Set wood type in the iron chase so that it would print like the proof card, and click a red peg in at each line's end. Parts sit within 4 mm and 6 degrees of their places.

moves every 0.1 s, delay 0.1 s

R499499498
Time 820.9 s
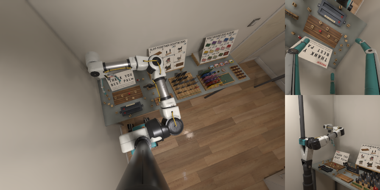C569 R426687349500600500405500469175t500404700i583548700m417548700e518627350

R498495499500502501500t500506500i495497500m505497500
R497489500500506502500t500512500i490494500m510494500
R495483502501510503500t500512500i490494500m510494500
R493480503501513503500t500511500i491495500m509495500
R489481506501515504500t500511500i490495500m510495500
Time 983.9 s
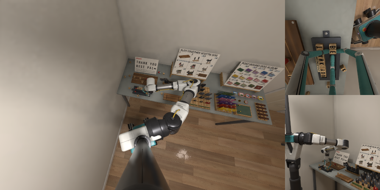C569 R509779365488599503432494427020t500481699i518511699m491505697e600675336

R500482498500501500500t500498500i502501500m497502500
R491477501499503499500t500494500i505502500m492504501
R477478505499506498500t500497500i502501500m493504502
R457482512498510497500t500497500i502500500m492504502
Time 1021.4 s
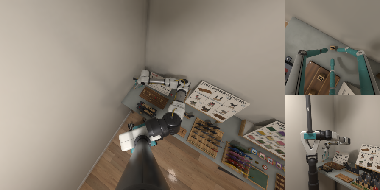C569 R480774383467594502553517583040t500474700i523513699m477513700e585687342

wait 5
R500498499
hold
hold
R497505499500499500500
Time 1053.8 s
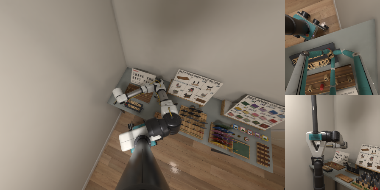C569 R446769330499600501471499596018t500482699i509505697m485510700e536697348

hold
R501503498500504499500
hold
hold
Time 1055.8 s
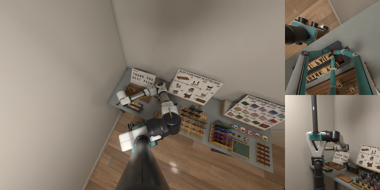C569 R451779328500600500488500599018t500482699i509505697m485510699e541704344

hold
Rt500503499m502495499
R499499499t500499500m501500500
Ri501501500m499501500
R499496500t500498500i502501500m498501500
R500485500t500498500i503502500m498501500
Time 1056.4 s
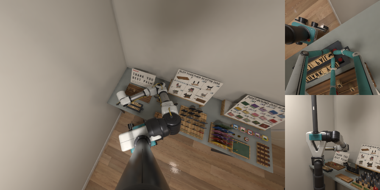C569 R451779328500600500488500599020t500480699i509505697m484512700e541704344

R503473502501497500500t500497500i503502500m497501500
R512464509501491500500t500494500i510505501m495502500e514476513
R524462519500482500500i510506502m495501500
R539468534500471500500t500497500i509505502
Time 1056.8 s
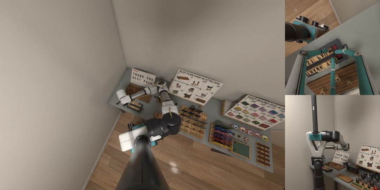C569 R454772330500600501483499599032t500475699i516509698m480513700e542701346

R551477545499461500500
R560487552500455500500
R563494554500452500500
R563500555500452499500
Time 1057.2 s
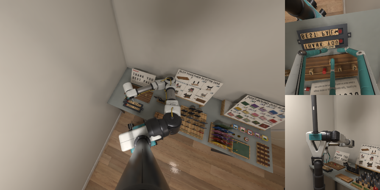C569 R470765344499600500444499583039t500474699i522513699m478513700e558690350

R560504553500454499500
R549510543500462499500e542480492
R536514531500472500500
R521512517500483500500
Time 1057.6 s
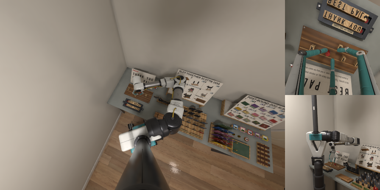C569 R487767360500600500412500548039t500474699i522513699m478513700e576681348

hold
R503501501501497499500
hold
R499499499
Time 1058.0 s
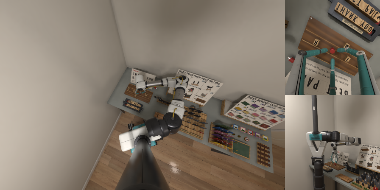C569 R491769363500600500408500538039t500474699i522513699m478513700e580679347

hold
R499502500
R499508500
R499513500
R499516500
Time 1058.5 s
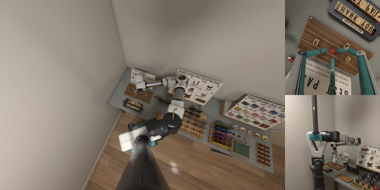C569 R491770364500600500408500538039t500474699i522513699m478513700e579680347

R499515499t500505500i496497500m505497500
R500512499t500511500i491495500m510494500
R500507499t500512500i490494500m511494500
Rt500501500i499499500m502499500
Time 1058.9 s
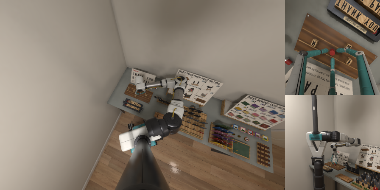C569 R491775364500600500408500539030t500479699i518510699m482511700e578682346

Rt500508497i490494496m510494496
Rt500516494i480488491m520488491
Rt500526490i469483486m530482485
Rt500519494i477487491m523486490
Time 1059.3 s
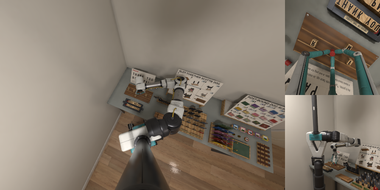C569 R491776364500600500408500538016t500485698i513507698m488507699e578683346

Rt500518494
Ri478486490
hold
hold
hold
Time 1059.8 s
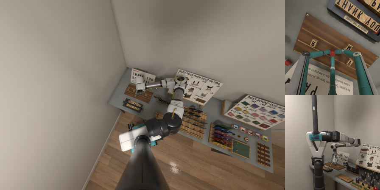C569 R491776364500600500408500538015t500486698i512507699m489507699e578683346

R499498498
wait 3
R499488499
R497477497500498500500
R489470493500492500500
R478470486500483500500
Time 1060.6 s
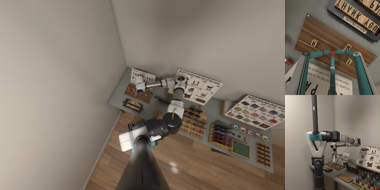C569 R491773364500600500408500538015t500486698i512507699m489507699e579682346

R461477475500471500500e471490514
R448484467500461500500
R438491461500454499500
R435496459500451500500
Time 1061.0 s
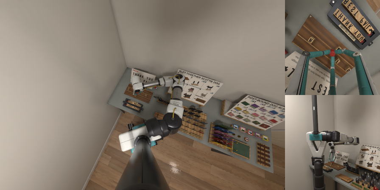C569 R481765358500600500401500513015t500486698i512507699m489507699e571679350

R435501459500451500500
R439505461500454500500
R452511469500463500500
R466514477500474500500
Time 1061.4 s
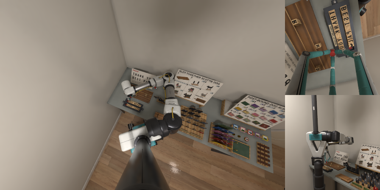C569 R461765345500600500408500460015t500486698i512507699m489507699e551680354

R482512487500485501500
hold
hold
hold
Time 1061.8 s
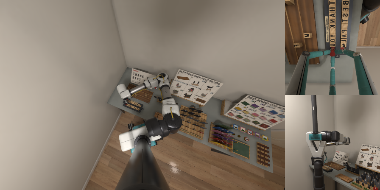C569 R453769340500600500420500440015t500486698i512507699m489507699e542682354

Rt500517494i478485490m523487490
hold
R499500499
R500503498
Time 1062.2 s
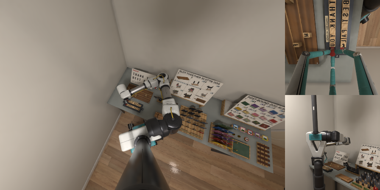C569 R453770340500600500421500439015t500486698i512507699m489507699e542682354

R500505498
R500507498
R500508499e499500500
R500508498e500500500
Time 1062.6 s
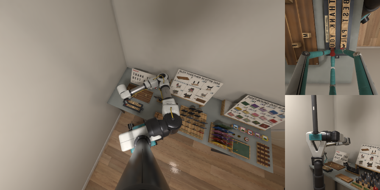C569 R453771340500600500421500439015t500486698i512507699m489507699e542683354

R501507498e500502499
R501507498
R501507498
R500507499i477486489m522486490
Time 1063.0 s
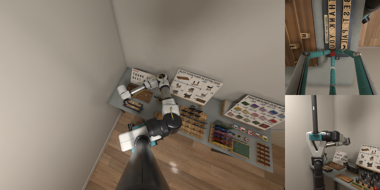C569 R453774339500600500421500439015t500486698i512507699m489507699e542684354

R499507499
R499508499t500518494i475485488m523485489
R500509499t500521492i472483486m527483487
R500510499t500524491i470481485m530482485
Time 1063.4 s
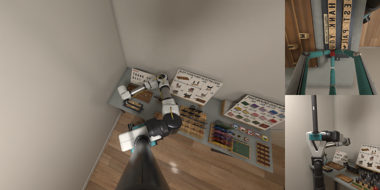C569 R453776340499600500421500439015t500486698i512507698m489507698e542685354

Rt500525490i469481484m532481484
R500509498
hold
hold
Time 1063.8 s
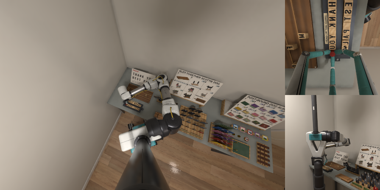C569 R453777340499600500421500439014t500486698i512507698m489507698e541686354

R500501499
R500498499
R500497499
hold
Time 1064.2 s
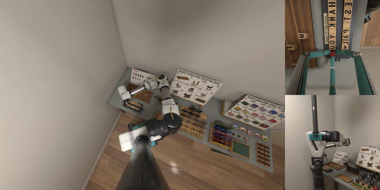C569 R453777340500600500421500439014t500486698i512507698m489507698e541686353

Rt500522492i472482486m528483486
Rt500517495i478485490m522486490
hold
hold
R500499499t500509497i489493496m512493496
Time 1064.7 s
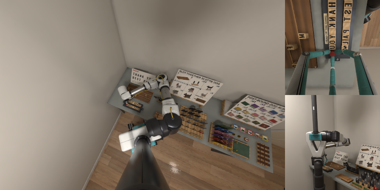C569 R453777340500600500421500439015t500485699i512507698m489507699e542685353

Rt500500499i499500500m501500500
R500500499t500499500i501501500m499501500
Rt500499500
Rt500498500i501500500m499501500
R500497498t500498500i502501500m498501500
R500484499501504500500t500491500i508504500m490505500
R502467501501510502500t500497500i504502500m495502500
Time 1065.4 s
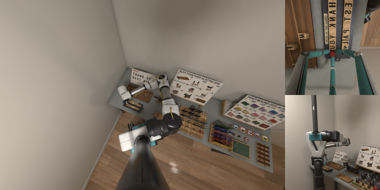C569 R453777340500600500421500439021t500482699i514509699m486509699e542685353

R509449508502522504500t500496500i504502500m495502500
R518438517503533507500
R531440529503542510500t500498501i502501501e558476501
R542448540502547512500e572480494
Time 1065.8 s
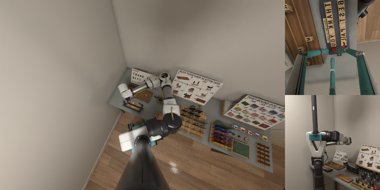C569 R456764342496600502410498456034t500477699i520512699m480512699e549681355

R553461548501549513500
R560472551499549514500
R565482550498549515500
R568489548497549516500
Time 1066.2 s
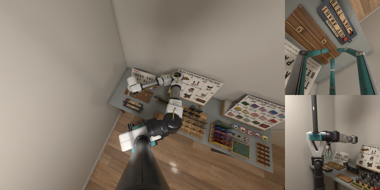C569 R470749357485598509402484507036t500476700i521512700m479512699e572676351

R572494543496548517500
R575498538495548517500e581488446
R579501532493547518500
R581503526492547519500
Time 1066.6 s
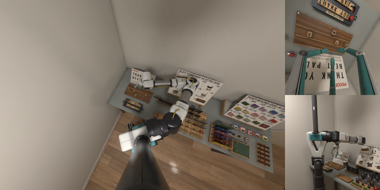C569 R491747372473595516424469557036t500476700i521512700m479512699e599674337

R583508519490546521500
R583514513489545521500
R581524508488543521500
R576534505488541521500
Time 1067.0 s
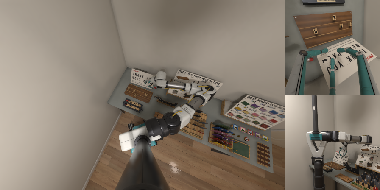C569 R517749380463590523471465589036t500476700i521512700m479512699e620667316

R564548503488536519500
R549557503490531517500
R530558503492522513500
R515550504495514508500
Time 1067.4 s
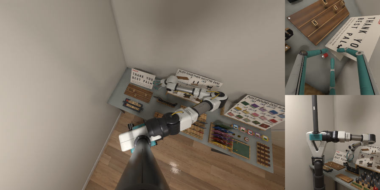C569 R537763383454584528517477596036t500476700i521512700m479512699e628662303

R504533502497507504500
hold
hold
R499500498501501500500
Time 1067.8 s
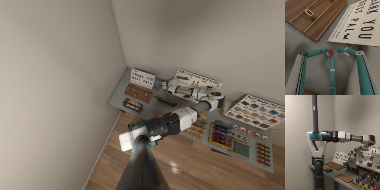C569 R541776384452582530530484594036t500476700i521512700m479512699e627666304

hold
hold
R499499498500500500500
hold
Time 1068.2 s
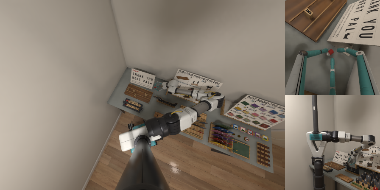C569 R541776384452582531531483594036t500476700i521512700m479512699e627666304

hold
hold
R497504500
R496509501
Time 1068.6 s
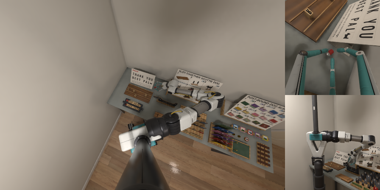C569 R541776384452582531531483594036t500476700i521512700m479512699e627666304

R494513502
R492513503t500503500i497498500m502499500
R492510502500499500500t500509500i492495500m507496500
R494507502t500512500i489494500m510494500
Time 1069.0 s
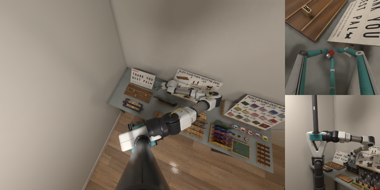C569 R540780386452582530531484594033t500478700i520511700m480512699e625669306

Rt500502499i497498499m502499499
Rt500504498i494497497m506496497
Rt500507497i492496496m509492496
Rm508493497
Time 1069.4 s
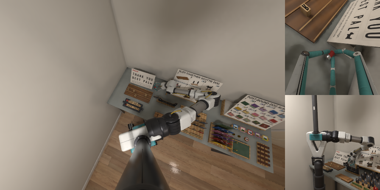C569 R539782386451582530530484594018t500484699i511507698m486510698e624670307

Ri495497499m507493498
Rm507492498
Ri497498499
hold
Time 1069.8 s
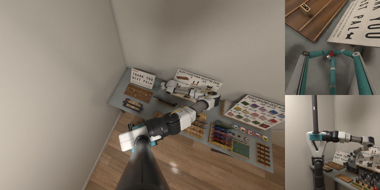C569 R539781386451582530530484594016t500484699i509505698m487510699e624670307

R499493498
R499481497m506491497
R496466495500498499500
R490456491500495497500
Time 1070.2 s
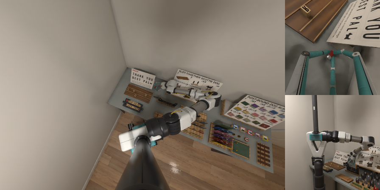C569 R539779386451582530530484594015t500484699i508505697m486509699e625669306

R475453489500488494500
R455456486500481491500i499499500m507490497e493496515
R438463485500474489500
R427471483499470488500
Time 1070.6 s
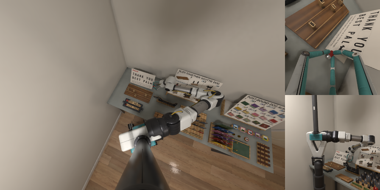C569 R530765383453585524516482597015t500484699i508504697m486509699e625665307

R422479482499467488500
R419485481498465489500
R418489480497464491500m507490496
R418493479497463493500e435517558
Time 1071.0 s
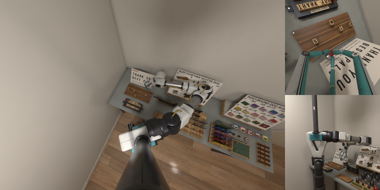C569 R509759377458590509483483597015t500484699i507504697m486508699e614672322

R419496478496462494500e429514555
R419497478496462496500i501500500e424511551
R419499478495462498500e419510545
R418500479494462500500
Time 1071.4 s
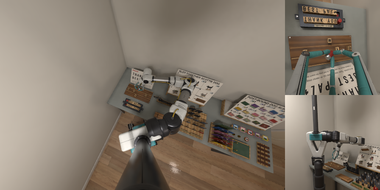C569 R481758368466593486440490579015t500484699i508504697m486508699e592677340

R418502479494463502500
R418505480493463504500i497498498m507492496
R419509481492463506500
R420516482491464508500i499500500m507491496
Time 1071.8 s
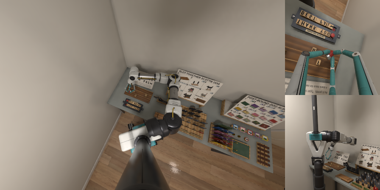C569 R456760361474591467413493548015t500484699i507504696m485508699e564681352

R424525483492466509500
R431537483492470510500e401522484
R446543483494477508500e416520479
R464545484496486506500e439520479
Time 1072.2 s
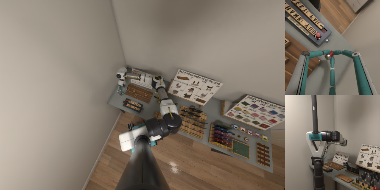C569 R433768354482584449402487514015t500484699i507504697m485508699e531687351

R481537488499493503500
R493527493
R498517497501499501500
R500510499
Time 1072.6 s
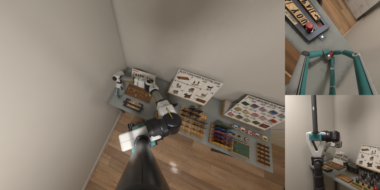C569 R427779351484582445401484505015t500484699i507504697m485508699e516693346

R500506499
hold
hold
R499501498
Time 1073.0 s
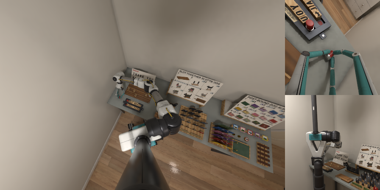C569 R427781351483582445402483505015t500484699i508504697m486508698e514694345

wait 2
Rt500503499m503495499
R499500498t500501500m500500501
Rt500499500i501501500m499501500
Rt500498500i502501500m499501500
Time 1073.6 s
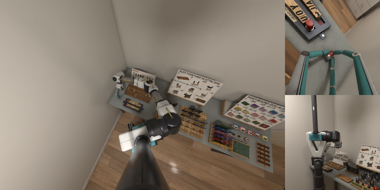C569 R427781351483582445402483505016t500483699i508504697m485509699e514694345

Rt500497500i503502500m498500499
R500498499t500497500i503502501m497501500
R501493502501501499500t500492500i512507502m493503500
R502487506503502497500i514509503
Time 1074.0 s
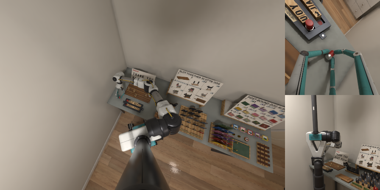C569 R427781351483582445402483505023t500480699i511506697m483510699e514694345

R501484505510508490500i511507502m496502501
R500484501517514483500i504503501
R498487494526522477500
R495490488533528475500
